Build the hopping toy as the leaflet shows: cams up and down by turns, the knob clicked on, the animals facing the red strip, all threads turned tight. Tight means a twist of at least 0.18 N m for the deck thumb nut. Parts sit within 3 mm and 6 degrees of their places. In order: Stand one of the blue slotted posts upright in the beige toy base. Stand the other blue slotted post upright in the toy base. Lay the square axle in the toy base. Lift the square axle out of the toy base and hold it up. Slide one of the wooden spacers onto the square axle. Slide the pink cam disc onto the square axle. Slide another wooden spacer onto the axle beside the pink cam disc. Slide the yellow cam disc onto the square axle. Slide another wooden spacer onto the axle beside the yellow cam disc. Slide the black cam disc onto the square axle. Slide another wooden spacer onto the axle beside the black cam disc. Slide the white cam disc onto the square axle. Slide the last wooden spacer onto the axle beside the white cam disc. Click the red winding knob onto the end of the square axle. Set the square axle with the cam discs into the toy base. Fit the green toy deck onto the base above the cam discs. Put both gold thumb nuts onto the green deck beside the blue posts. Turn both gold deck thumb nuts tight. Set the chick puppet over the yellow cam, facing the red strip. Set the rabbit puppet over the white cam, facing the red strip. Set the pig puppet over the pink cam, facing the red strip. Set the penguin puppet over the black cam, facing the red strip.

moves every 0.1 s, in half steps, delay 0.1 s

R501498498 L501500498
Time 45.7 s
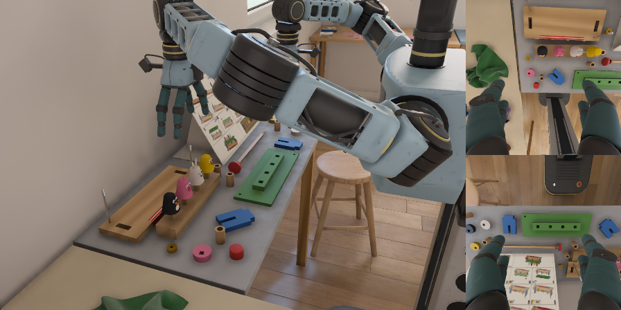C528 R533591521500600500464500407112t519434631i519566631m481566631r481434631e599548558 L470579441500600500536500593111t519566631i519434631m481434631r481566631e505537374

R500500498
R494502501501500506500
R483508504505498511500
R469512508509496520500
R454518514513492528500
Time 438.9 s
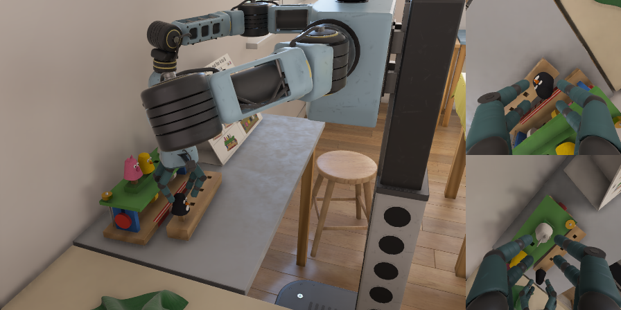C528 R448601495489599500591510540031t519476631i519524631m481524631r481476631e512545546 L463627444493600502410495457040t519528631i519472631m481471631r481528631e481547372

hold
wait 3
R517492525499504496500 L500510500
R529484548498508492500 L499524502500498500500
R544476578497514488500 L499540502
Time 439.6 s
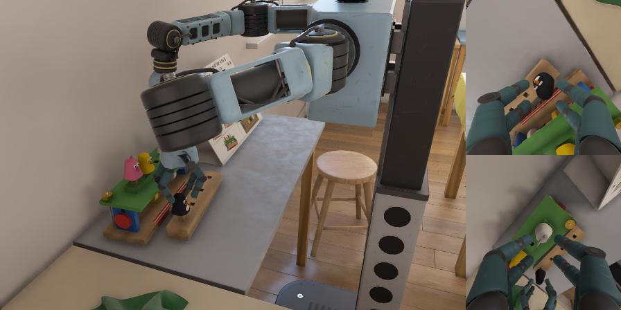C528 R449600496489599500592510539031t519476631i519524631m481524631r481476631e512545546 L463627444493600502410495457040t519528631i519472631m481471631r481528631e481548372

R553472594499518486500 L499546504
R552472592499518486500 L499546502
R544476578499514488500 L498538500
R529484548500510492500 L500524500
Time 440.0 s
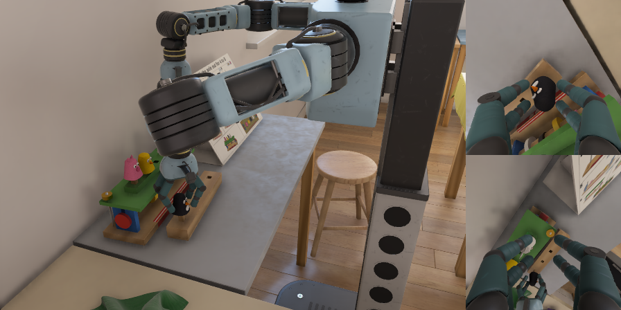C528 R457596510496600500595504530031t519476631i519524631m481524631r481476631e518544559 L462635445494600502410495456040t519528631i519472631m481471631r481528631e479550375

R516492523
hold
L502500500t500494500i500506500m500507500r500494500
Lt500487500i500512500m500513500r500487500
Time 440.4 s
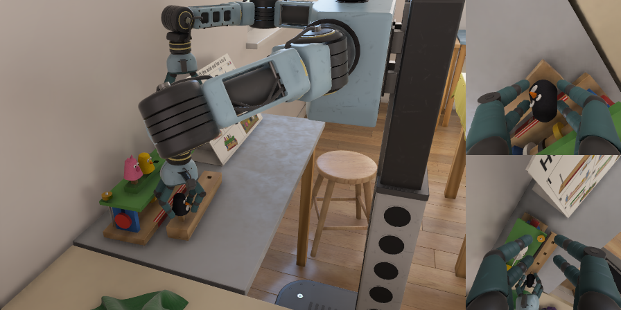C528 R460594516500600500597501526031t519476631i519524631m481524631r481476631e521543563 L461638445493600502410495456040t519528631i519472631m481471631r481528631e479551375

Lt500487500i500512500m500513500r500487500
Lt500498499i500503499m500503499r500497499
Lt500487494i500521491m500522490r500480491
Lt500473485i500540475m500541474r500461475
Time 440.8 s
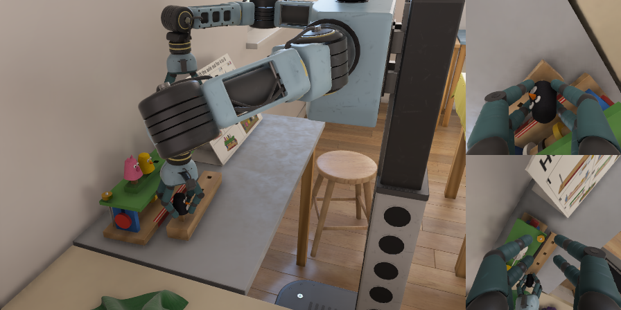C528 R460594516500600500597500526031t519476631i519524631m481524631r481476631e521543563 L462638445493600502410495456024t519519632i519479632m481479632r481520632e479551375

Lt499466478i500548462m500548461r500453462
Lt498469480i500545464m500545463
Lt497472483i500544465m500544465
Lr500456465
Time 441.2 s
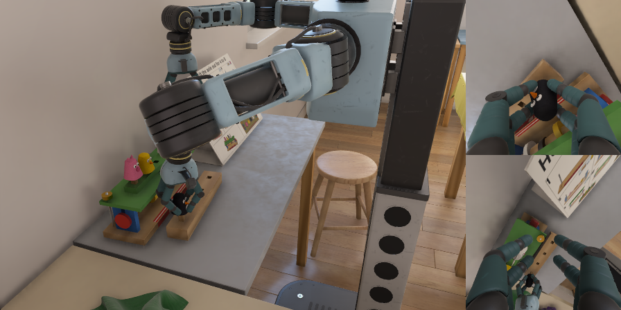C528 R460594516500600500597500526031t519476631i519524631m481524631r481476631e521543563 L462638445493600502410495456013t521513628i519484629m481485629r481515629e479551375

Lt497473483r500457465
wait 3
L502504500
L502498500
L502488500t497474484i501545463
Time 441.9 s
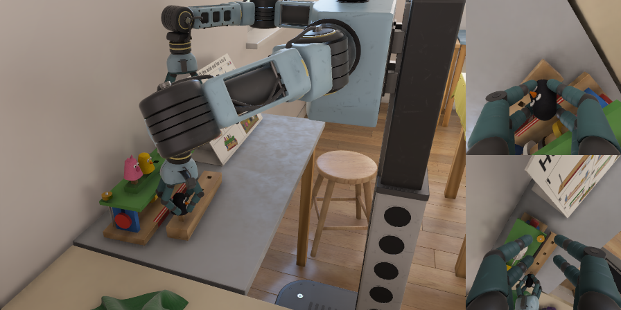C528 R460594516500600500597500526031t519476631i519524631m481524631r481476631e521543563 L461637445493600502410495456013t521512627i519483630m481485629r481515629e479551375

L502470500
L504454499i501544463m501541467r501459467
L502432500t496473484i501544463m501537470r501461468
L501420504t496477488i501540470m501531478r501466475
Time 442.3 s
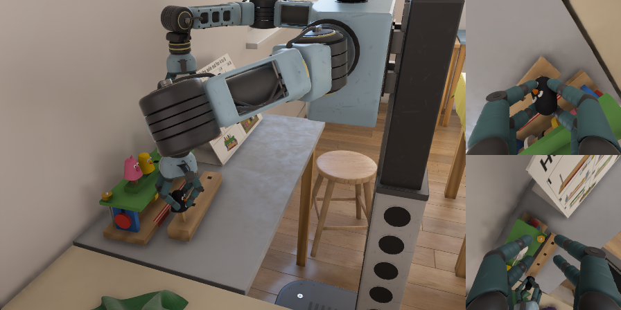C528 R460594516500600500597500526031t519476631i519524631m481524631r481476631e521543563 L461632445493600502410495456013t522513628i519484630m481491627r481511628e480550374

L488420528498500499500t496478489i501539473m501525484r501470480e485472516
L477426555497502497500t496474485i501542467m501527480r501468476e465472548
L468428584t496471482i501545462m501531476r501464471e449472577
L464428604499504494500t496475486i501541469m502526483r502469478e449476591
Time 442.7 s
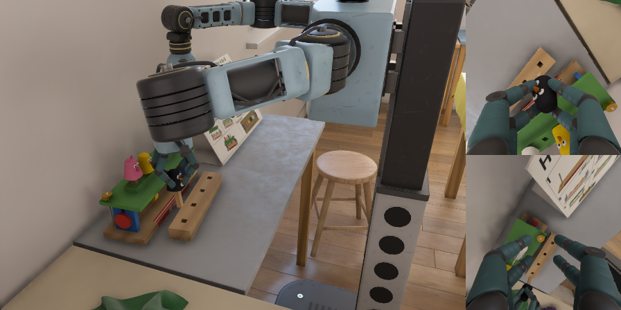C528 R460594516500600500597500526031t519476631i519524631m481524631r481476631e521543563 L459618450494600501410495457014t522514629i519483630m481493626r481509628e478545375

L458432614t496481490i502535477m502518489r502476485e451478607
L453442615500504494500t496479489i502537474m502521487r502474483e457482616
L442458614499504496500t496476486i502541469m502525483r502470478e466486620
L436472607499504496500t496472483i502545462m502529479r502466474
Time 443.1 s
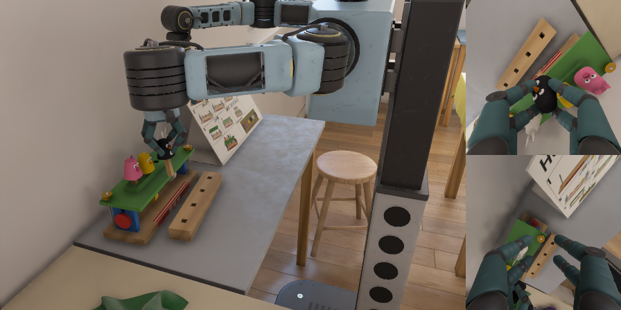C528 R460594516500600500597500526031t519476631i519524631m481524631r481476631e521543563 L450607469498600500409498459015t522514629i519483630m481493626r481509628e469541393

L443484586t496471482i502545461m502531477r502465471
L457492560502502500500i502545460m502530477r502465471
L477498531i502545460m502530477r502465471
Li502545460m502530477r502465471
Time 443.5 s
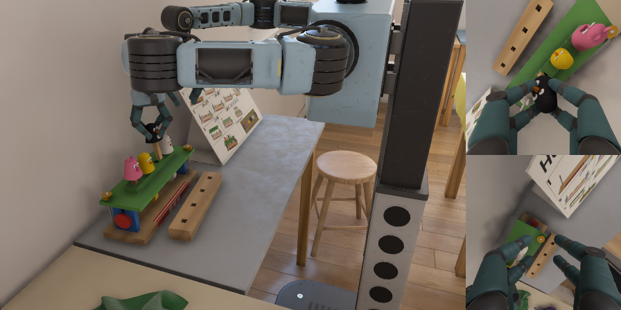C528 R460594517500600500597500526031t519476631i519524631m481524631r481476631e521543563 L441604484501600499408500460014t522514629i519483630m481493626r481509628e466541411

Lt496473484i502543464m502528481r502467475
L502500500t496477488i502539472m503521488r503473482
Lt496480490i503536476m503517491r503477486
Li503536475m503517491r503477486
Li503536475m503517491r503477486
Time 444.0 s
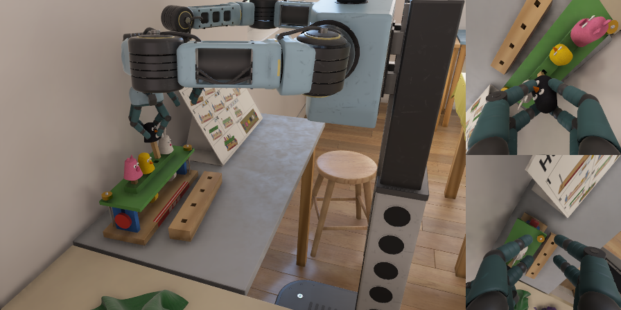C528 R460594517500600500597500526031t519476631i519524631m481524631r481476631e521543563 L440605485500600500408500460015t521514629i519483630m481493627r481510628e466541413

Li503537473m504517491r503477485
Li503537473m504517491r503477485
Li503537473m504516491r504477485
L502498500i503537473m504516492r504477486
Li503537473m504516492r504477486
Li503537473m504516492r504477486
Li503537473m504516492r504477486
Lt495479489i503537472m504516492r504477485
Li504537472m504516492r504477486
L501498498i504537472m505516492r504477486
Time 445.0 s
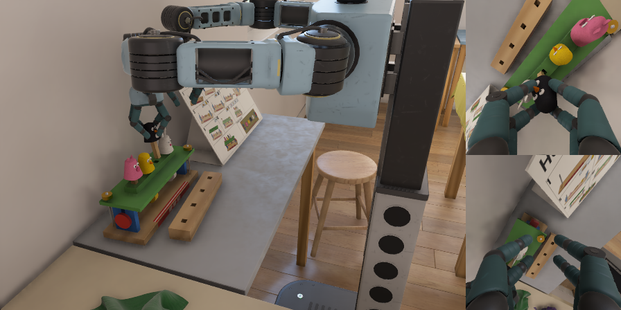C528 R460594516500600500597500526031t519476631i519524631m481524631r481476631e521543563 L440605485500600500408500460015t521515629i519484630m481493627r481510628e466541413

Li504537473m505517492r504478487
Lt498478489i504538472m505518490r504479487
L502500500i504538472m505518490r504480488
Li504538472m505518490r504480488
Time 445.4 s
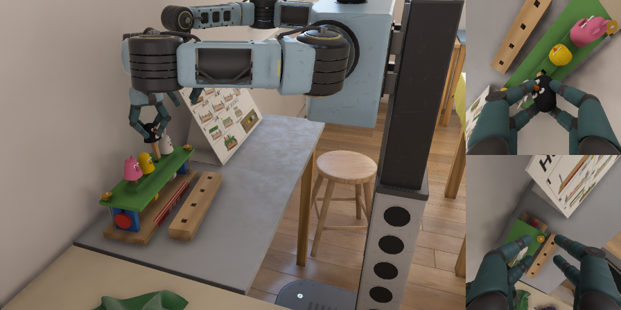C528 R460594516500600500597500526031t519476631i519524631m481524631r481476631e521543563 L440605484500600500408500460016t519516629i519483630m481492628r481508627e466541412

Li504538471m505518490r504481488
L502498500500498502500i504538472m505518491r504481489
L504496499501494506500t498477489i504538472m505517491r504482489
L504494499503488512500t498477488i504538472m505517491r504482489
